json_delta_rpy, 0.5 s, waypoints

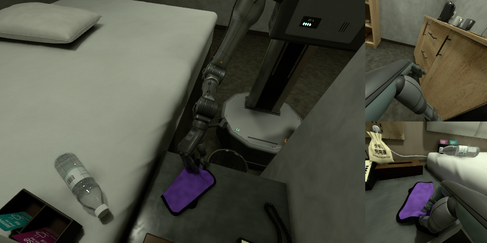R 688 -351 19, 36 36 -86, 77 -64 5, 2, tips 18 34 148, 21 56 148, 8 54 75, -12 51 66, -26 50 60. L 471 459 117, 81 -7 -59, -1 -100 9, 114, tips 18 13 147, 25 -124 148, 5 -124 149, -15 -125 145, -33 -123 122. Camera 1041 -340 670, -66 -15 -74, -27 96 5

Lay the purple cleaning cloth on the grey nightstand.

{"right": {"position": {"x": 16.5, "y": 87.9, "z": 0.0}, "rotation": {"roll": 1.2, "pitch": -0.3, "yaw": -9.6}, "grip": 0.00, "thumb": {"thumb_x": 1.8, "thumb_y": 16.0, "thumb_z": -4.2}, "index": {"index_x": 2.2, "index_y": -13.8, "index_z": -6.2}, "middle": {"middle_x": 0.1, "middle_y": -0.8, "middle_z": 0.6}, "ring": {"ring_x": -0.6, "ring_y": -0.2, "ring_z": 0.2}, "little": {"little_x": 0.5, "little_y": 0.0, "little_z": 0.0}}, "left": {"position": {"x": -0.2, "y": -0.8, "z": 0.3}}}
